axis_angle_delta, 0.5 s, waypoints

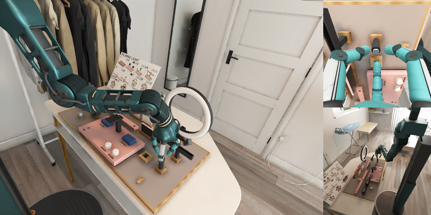R 380 -368 114, 0 0 -100, -89 46 0, 34, tips 0 -25 153, 22 13 153, -22 13 153. Base. Camera 9 -659 595, 65 57 -51, 70 -70 11

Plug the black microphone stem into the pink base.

position: 0.2 0.0 -2.0; rotation: -1.00 -0.06 0.04 0.8; gripper: 3.2; thumb: 0.0 0.2 -0.1; index: -0.2 -0.1 -0.1; middle: 0.1 -0.1 -0.1
base: 0.0 0.0 0.0
